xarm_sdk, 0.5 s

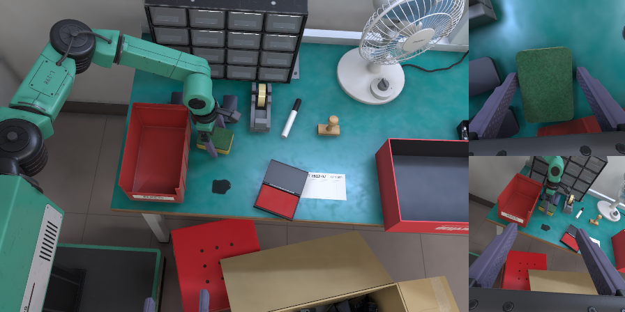R 392 -53 1127, -4 89 -46, 96 17 24, 80. L 422 413 770, 20 -4 -98, -18 -98 0, 80. Camera 467 -100 1819, 0 41 -91, 100 5 3
right.set_servo_cartesian([392.3, -52.5, 1127.3, 152.2, -58.8, 124.4])
right.set_gripper_position(850)
left.set_servo_cartesian([422.3, 413.1, 769.9, 179.8, -11.9, -10.6])
left.set_gripper_position(850)

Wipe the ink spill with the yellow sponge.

right.set_servo_cartesian([392.6, -52.3, 1127.2, 152.1, -58.8, 124.5])
left.set_servo_cartesian([422.1, 413.0, 769.8, 180.0, -12.2, -10.6])
left.set_gripper_position(446)
